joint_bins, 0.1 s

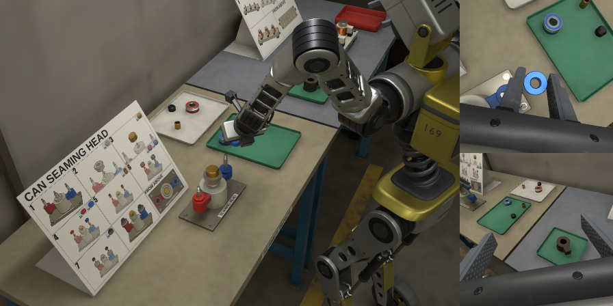R joints 4 59 34 124 -65 75 -31, 373 -266 323, 50 80 -34, 86 -50 9, 110. L joints 1 144 -44 136 -118 -12 46, 339 373 155, 58 -21 -79, -34 -94 0, 29. Torso joints 436. Base. Camera -478 1060 1004, 59 -48 -65, -64 -77 -1

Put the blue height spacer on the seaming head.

128 128 128 128 128 128 128 255 132 129 120 125 125 126 133 2 128 128 128 128
